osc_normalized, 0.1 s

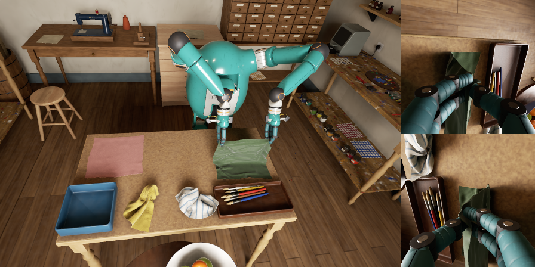R 478 -69 172, 37 0 -93, -93 2 -37, 0, tips 0 -6 146, 12 2 147, -12 3 147. L 484 181 175, 38 -1 -92, 92 1 38, 0, tips 0 4 145, 12 -2 146, -12 -3 148. Base. Camera 1262 -337 1000, -71 14 -69, 13 99 7

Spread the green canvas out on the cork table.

[-0.047, 0.003, -0.043, 0.002, 0.020, -0.001, 1.00, 0.000, 0.000, 0.000, 0.000, 0.000, 0.000, 0.000, 0.000, 0.000, -0.051, -0.003, -0.041, 0.001, 0.033, 0.010, 1.00, 0.000, 0.000, 0.000, 0.000, 0.000, 0.000, 0.000, 0.000, 0.000, 0.000, 0.000, 0.000]
